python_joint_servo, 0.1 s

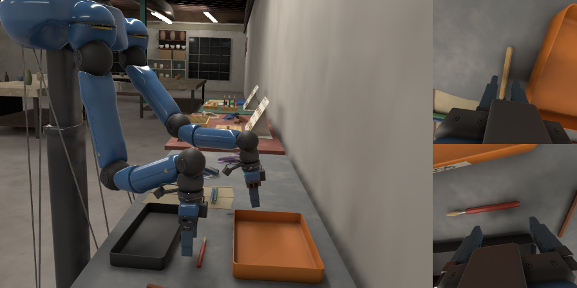R joints 34 9 106 0 -115 -34, 411 -439 857, 0 0 -100, 0 -100 0, 94. L joints -34 41 54 -6 -87 38, 604 -108 853, 17 2 -99, 7 -100 -1, 29. Torso joints 668. Base. Camera 517 -1359 1342, -4 97 -22, 100 5 4
right.servo_j([0.593, 0.162, 1.843, 0.000, -2.005, -0.592])
right.gripper.move(0.094)
left.servo_j([-0.593, 0.718, 0.938, -0.110, -1.525, 0.660])
left.gripper.move(0.029)
torso.move(0.668)
base.move(0.000, 0.000, 0.000)

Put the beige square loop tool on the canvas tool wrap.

left.servo_j([-0.594, 0.723, 0.929, -0.111, -1.519, 0.673])
left.gripper.move(0.031)
